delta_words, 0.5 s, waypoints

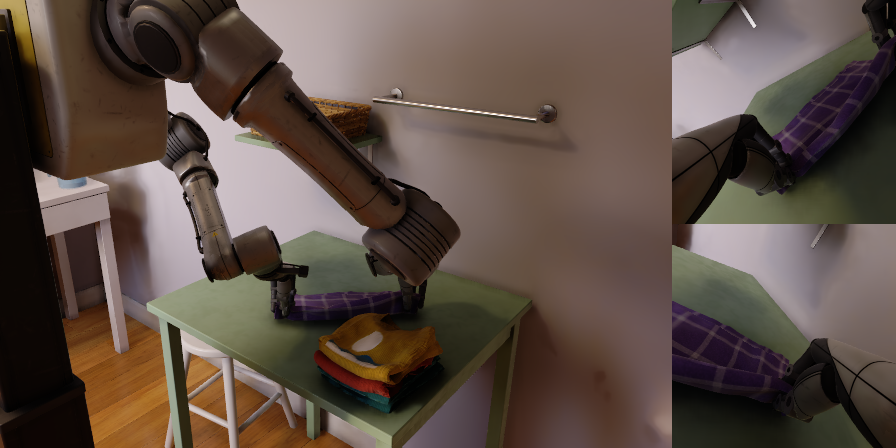R 165 631 1127, 1 100 7, 16 -7 99, 0, tips 17 43 135, 26 53 136, 8 53 137, -11 51 131. L -109 632 1099, 1 100 7, -17 7 -98, 0, tips 18 -46 135, 25 -57 136, 5 -53 137, -11 -51 131. Base. Camera 662, 0 36 93, 100 0 0

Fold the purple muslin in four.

R left 1 up 1 near 6 open 45t496475499i499529500m498527499r500530500 L left 1 near 6 open 42t496527499i500477499m502475499r500473500 B500500500
